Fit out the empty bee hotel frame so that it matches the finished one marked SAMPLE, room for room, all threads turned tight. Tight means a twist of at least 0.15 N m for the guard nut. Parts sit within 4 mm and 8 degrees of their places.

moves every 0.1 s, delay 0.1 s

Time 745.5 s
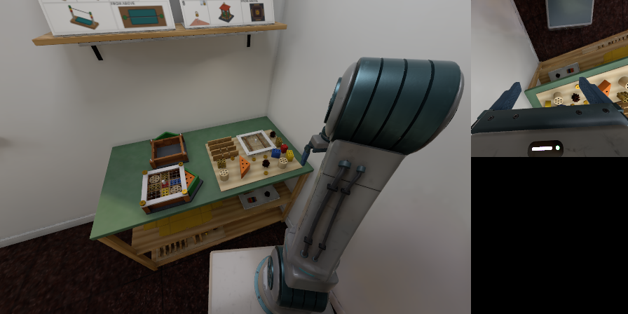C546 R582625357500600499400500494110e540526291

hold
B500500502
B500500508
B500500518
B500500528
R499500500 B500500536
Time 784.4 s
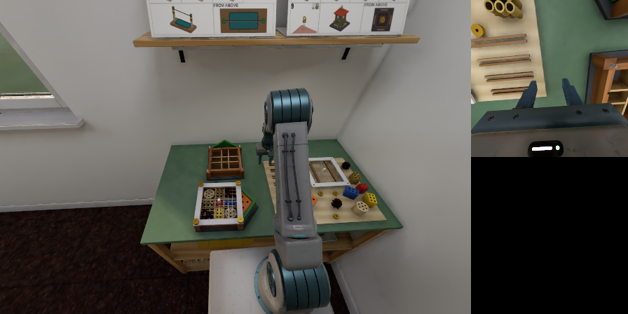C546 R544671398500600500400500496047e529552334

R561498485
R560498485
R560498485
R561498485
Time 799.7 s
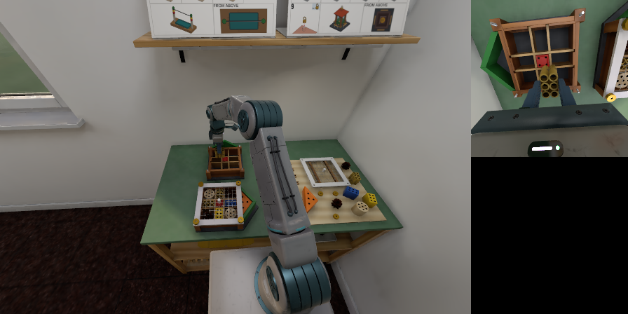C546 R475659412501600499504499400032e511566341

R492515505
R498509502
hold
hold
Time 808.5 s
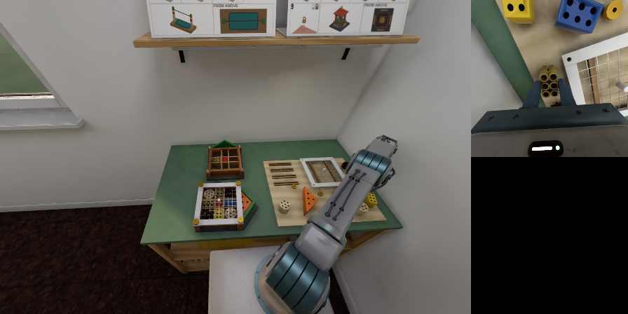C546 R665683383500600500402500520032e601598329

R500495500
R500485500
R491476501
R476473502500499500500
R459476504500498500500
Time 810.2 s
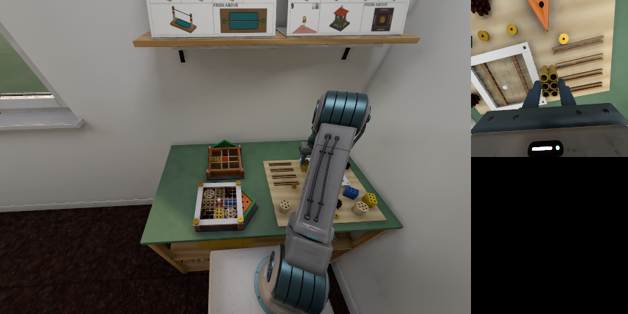C546 R589663391501600500400501509032e555551329

R438495506500497501500
R437496505499498500500
R437496505499498500500
R437497505500497500500
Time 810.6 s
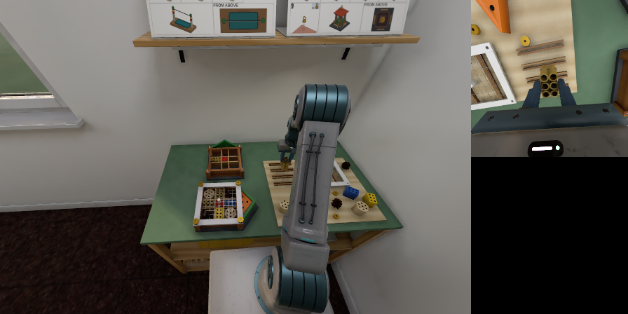C546 R559661394501600499400501505032e539546328

R438497506500497500500
R437497506500497501500
R437498506500497501500
R438498506500498500500
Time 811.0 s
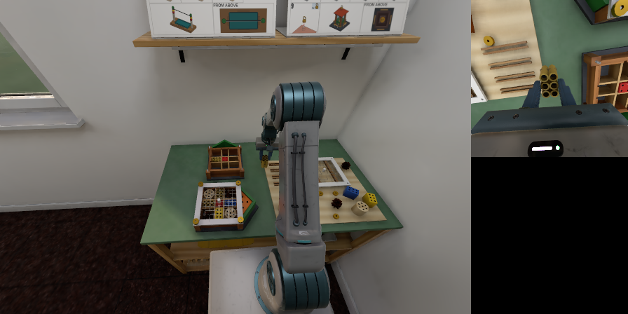C546 R532660397500600499400500501032e527546328

R438499505500498500500
R438501505500497500500
R440502505500497500500
R446503505
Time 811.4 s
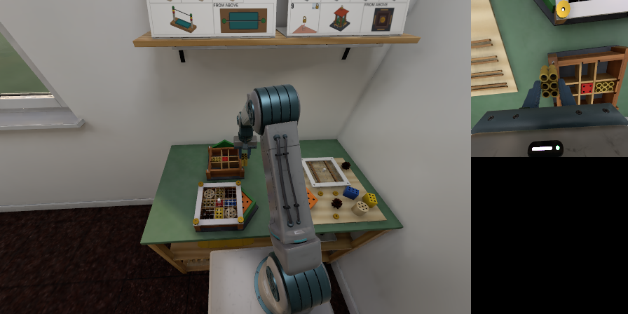C546 R509660399501600499400501497032e518549329

R454504504500499501500
R466507503
R477508502
R488507502
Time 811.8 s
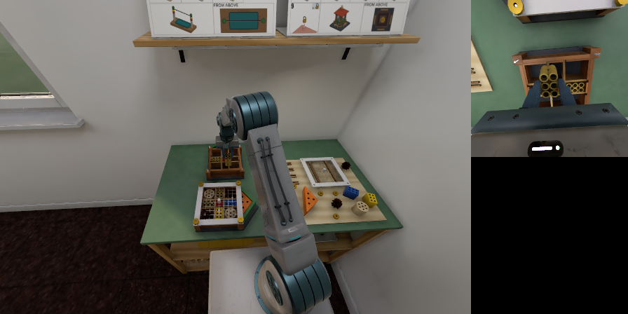C546 R489662401501600499400501495032e508554331

R495503501
hold
hold
R501505500501500500500
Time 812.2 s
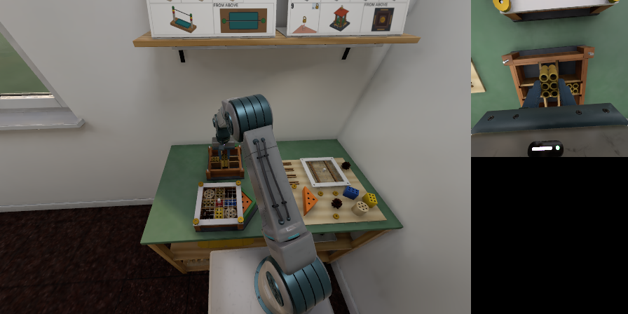C546 R485664402500600499400500495032e506556332

R501510500501500501500
R500512500
R500511500
R500510500
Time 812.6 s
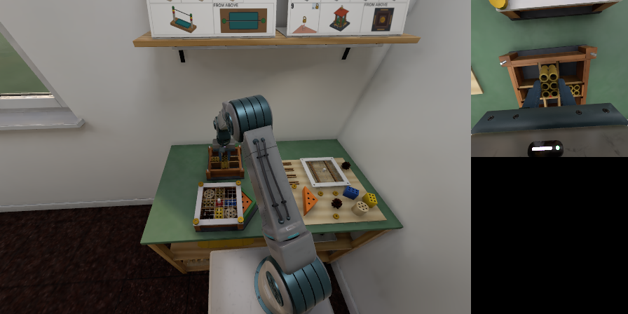C546 R485668402499600500400499495032e506557333

R500511500
R500516500
R500521500
R500519500
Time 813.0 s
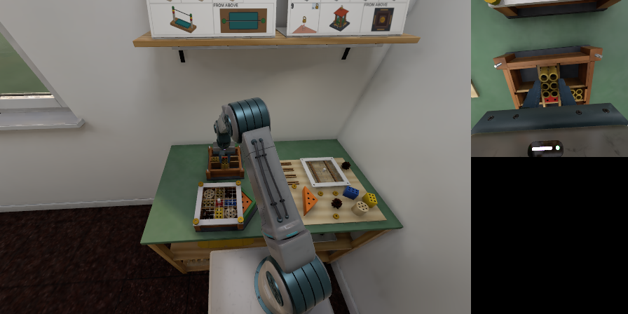C546 R485674402500600500400500495032e505561336

R501515500
R501508500
R500503500
hold
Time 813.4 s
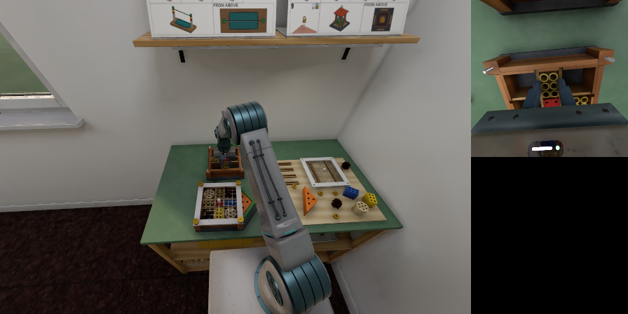C546 R486679402500600500400500495032e505563337

hold
R500500500500500500515
hold
hold
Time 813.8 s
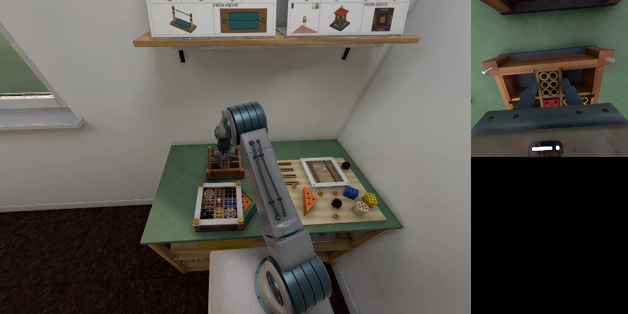C546 R485679402499600500400500495047e505563337

hold
R501498499
R503491499500499500500
R509484498500498500500
R525481494500496500500
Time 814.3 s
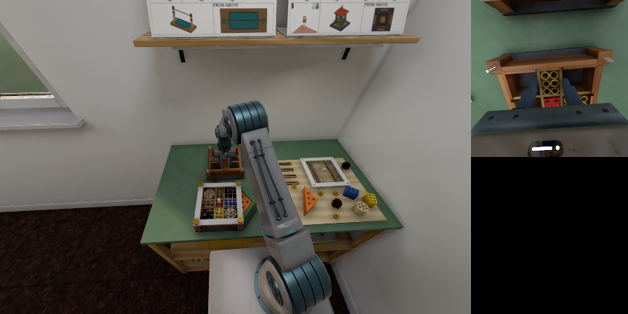C546 R486677401500600500400500494047e505562336

R542483490500493500500
R553486487500491500500
R558489486500490500500
R560491486500490500500
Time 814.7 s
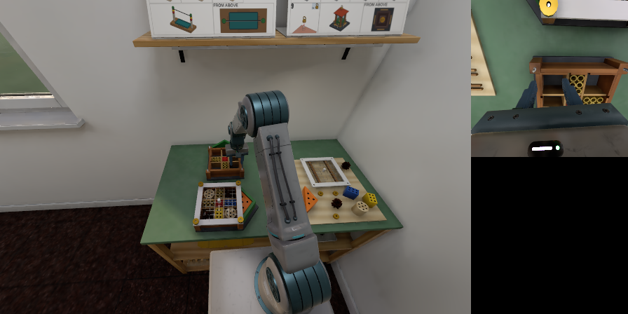C546 R504670397499600500401499484047e515553332

R561492485500489499500
R560494485500489499500
R560495485500490500500
R561496485500490500500
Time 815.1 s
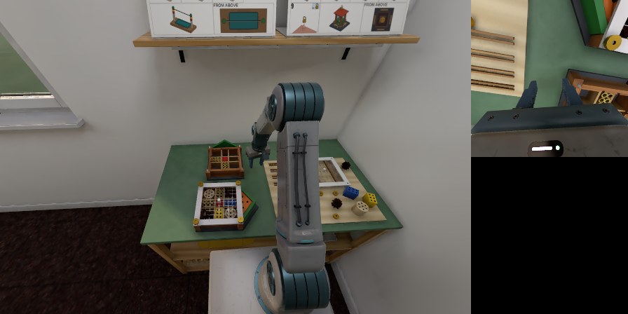C546 R534667389499600500406499466047e534545327

R561496485500490499500
R560497485499489499500
R560497486500489499500
R561498485500490500500
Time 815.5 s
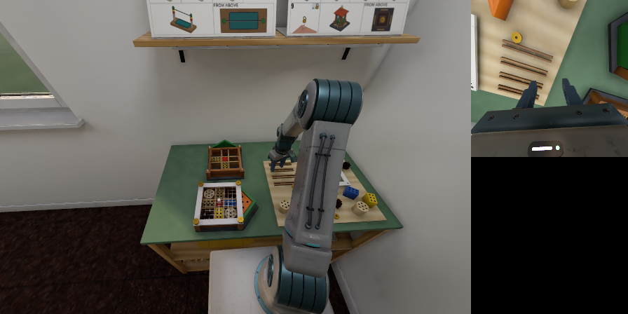C546 R556665383500600500412500453047e545543323

R561499485500490500500
R561500485500489499500
R561500485500489499500
R560500485500490499500
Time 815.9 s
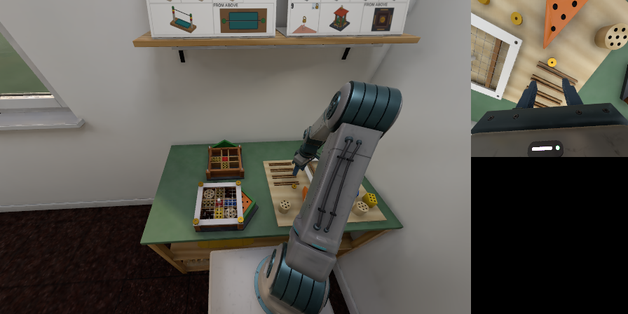C546 R586665376500600500421500438047e562544317

R561501485500490499500
R560502485500490500500e530509494
R560503485500490500500e530512494
R560504486500489499500
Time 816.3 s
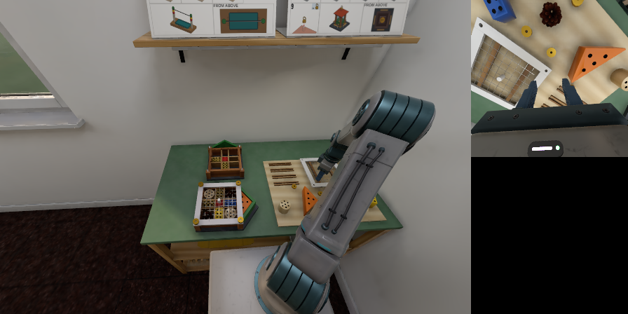C546 R611666369499600500431500427047e576548314

R560505485500489499500
R559507485500490499500
R556509486500491499500
R547511489500494500500
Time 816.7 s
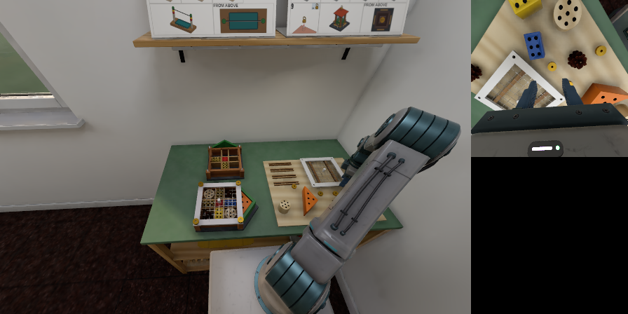C546 R636669362500600500444500417047e590556311

R537513491500496500500
R525514494
R514512497
R505507499
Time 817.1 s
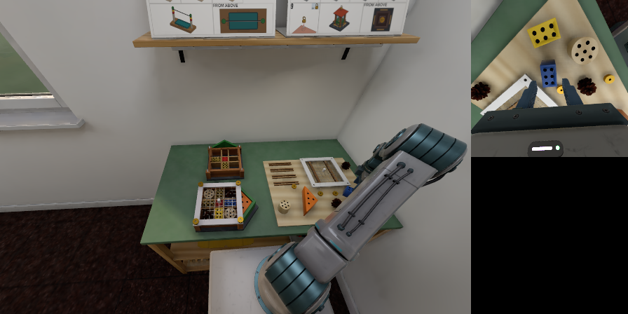C546 R648675360499600500447499415047e597564310

R501502499
hold
hold
R499508501
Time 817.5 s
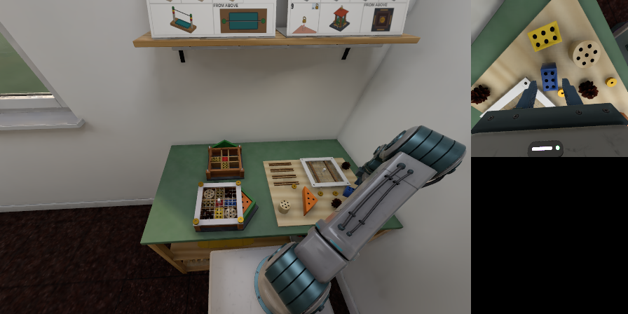C546 R648675359500600500447500415047e598564310

R498515501
R498517501
R499514500
R500508500
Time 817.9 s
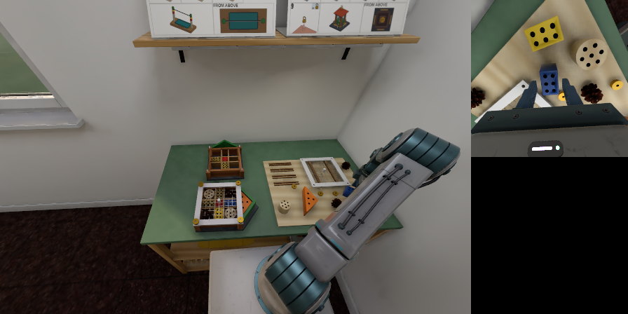C546 R648682360500600500447500415047e599567311

hold
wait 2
R500500500500500500475
hold
hold
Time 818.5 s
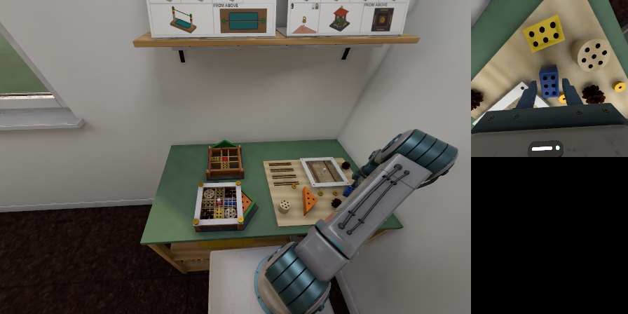C546 R648682360500600500447500415033e599568312

hold
R500495499
R500485499
R492477503500501500500
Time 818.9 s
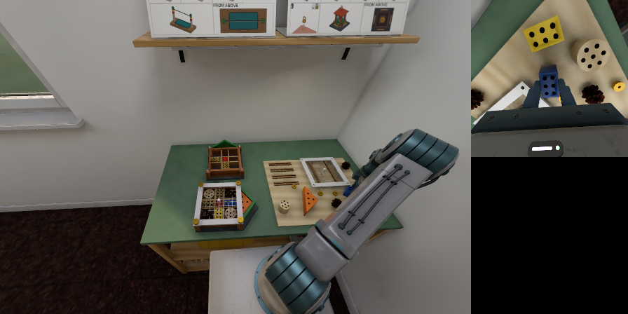C546 R648680359500600500447500415032e598566311

R479473509500504500500
R463477515500506500500
R451483519500508500500
R444488522500509500500
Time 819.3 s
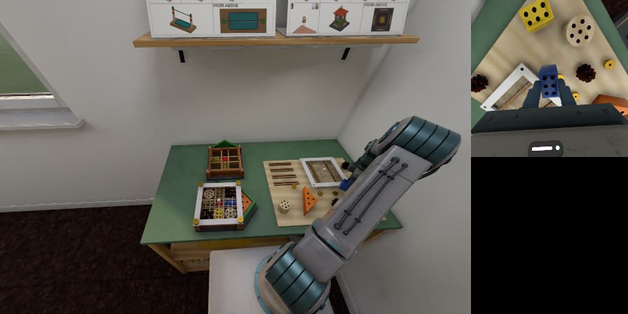C546 R634670365500600500440500420032e589557313

R443490524500510501500
R443491523500510501500
R443493523500510500500
R442493523500510500500
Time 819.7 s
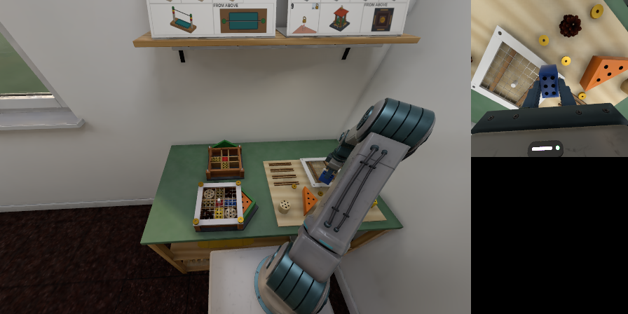C546 R610666376501600500428501430032e574550318

R442493523500510501500
R443494523500510501500
R443494523500510500500
R442494523500510500500
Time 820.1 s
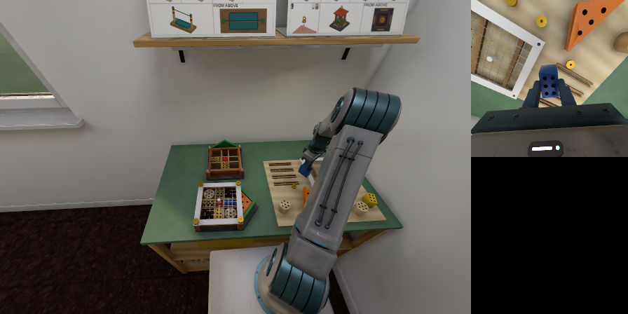C546 R588664385500600500420500440032e564548322

R442495523500509500500
R443496523500509501500
R443496523500510501500
R443495523500510500500
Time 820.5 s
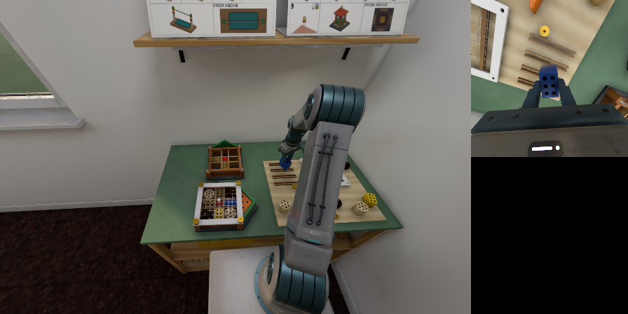C546 R564662395500600500412500453032e551547327

R442496523500510500500
R442497523500510500500
R443497523500510501500
R443497523500510501500
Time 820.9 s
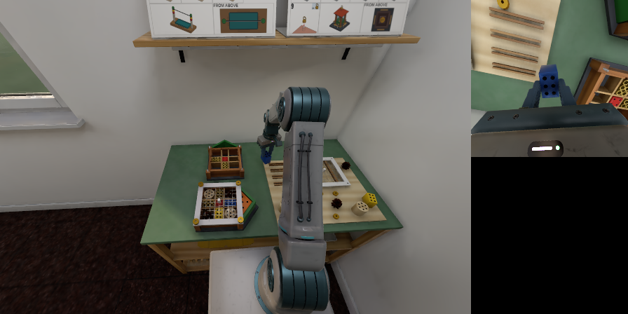C546 R536660406501600500405501468032e534552333

R443498523500510500500
R443499523500510500500
R442499523500510500500
R444500523500509500500
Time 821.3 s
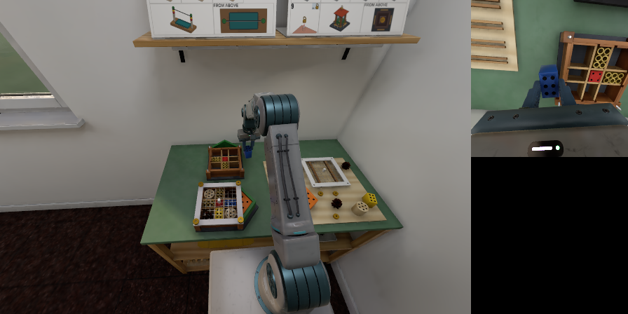C546 R511660416501600499401501483032e521560339

R445502523501509500500
R451504520501508501500
R459505516500506501500
R470506512
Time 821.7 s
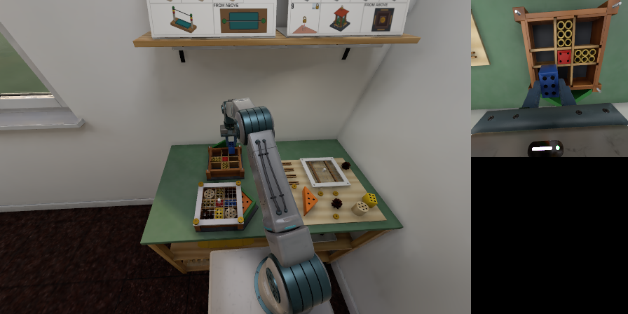C546 R490661425501600499400501495032e510572345

R480508509
R489507505
hold
R499500500
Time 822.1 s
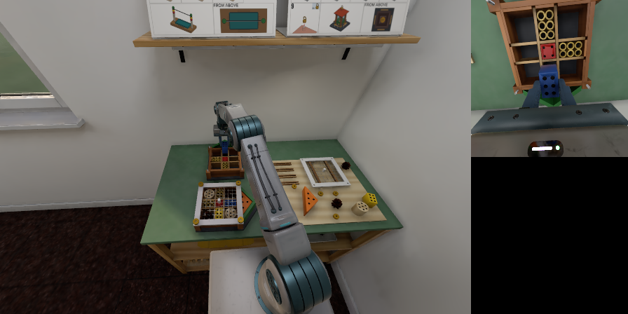C546 R484664428501600499400501495032e506578347

hold
hold
R500505500500500499500
R499510499
R499512500500501499500
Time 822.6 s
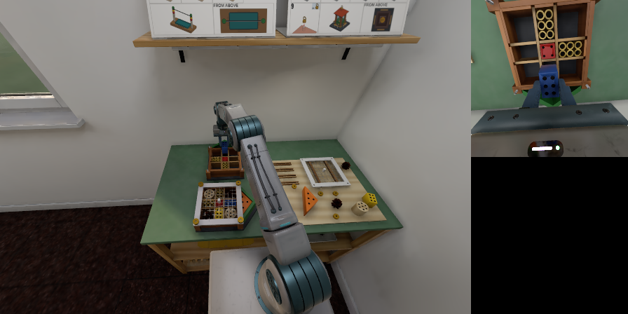C546 R484665428501600500400501495032e506579347

R500510500
R501510500
R501512500
R500517500
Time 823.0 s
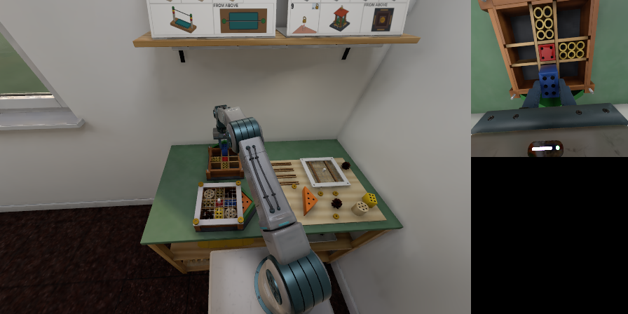C546 R484670428502600500400502496032e505582348

R500521500
R500520500
R501516500
R501508500
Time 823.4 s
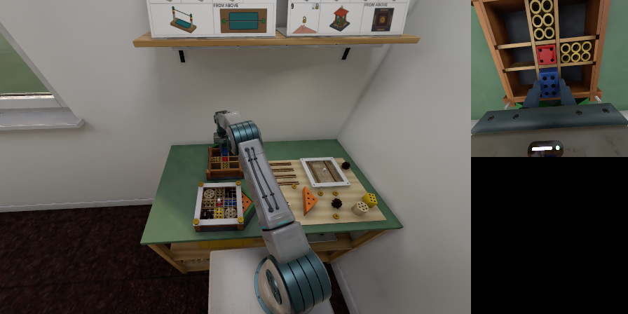C546 R484678428502600499400502496032e505586349

R500502500
hold
hold
R500500500500500500515
hold
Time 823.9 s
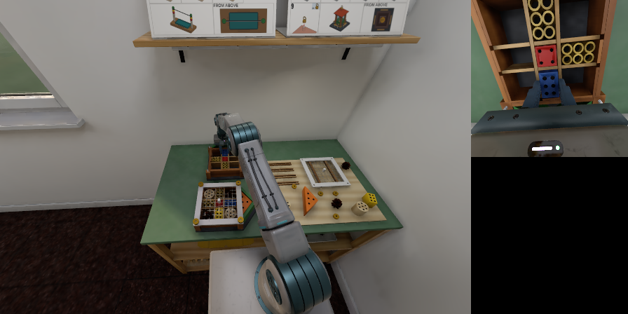C546 R484680428502600500400502496037e505586350

hold
hold
R501498500
R504492498
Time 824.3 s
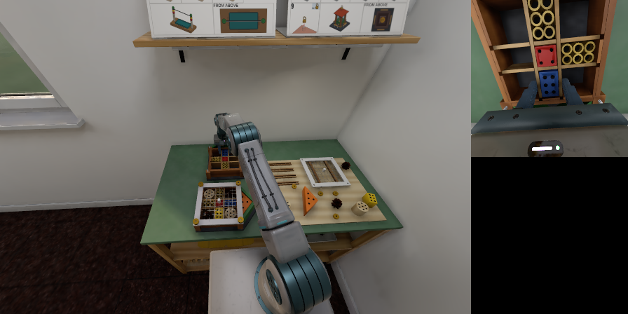C546 R484679428502600500400502496047e505586349

R510486495
R526485489500501500500
R541489483500502500500
R552492478500503500500
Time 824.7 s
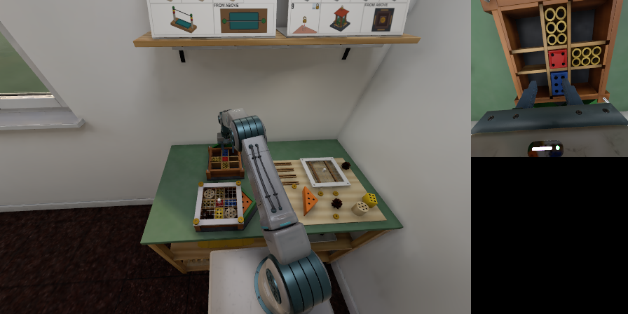C546 R494674423502600500400502498047e510575346

R556493476500503500500
R557494475500503500500
R557495476500504500500
R558496476499504500500
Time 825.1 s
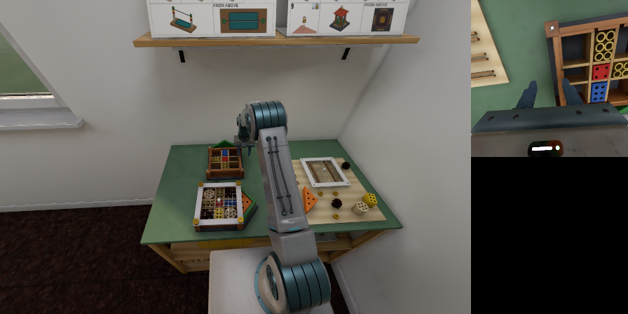C546 R515672414502600500400502502047e519564342

R558496476499503500500
R558497475500503500500
R557497475500503500500
R557497476500503500500
